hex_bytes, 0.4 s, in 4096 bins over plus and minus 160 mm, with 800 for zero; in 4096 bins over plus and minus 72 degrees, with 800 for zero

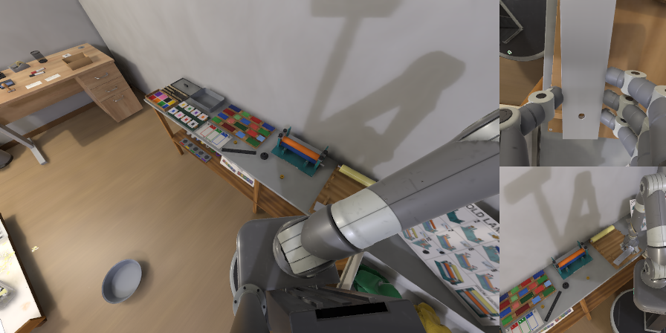R 493 840 210, 0 100 3, 53 -2 85, 46, tips 0 -35 175, 30 34 178, 0 34 178, -30 34 178. Base. Camera 898, 0 84 54, 100 0 0

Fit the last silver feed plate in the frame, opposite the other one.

AEB9D06B27F485656FCC2800800800800800800800800800800800800800800800
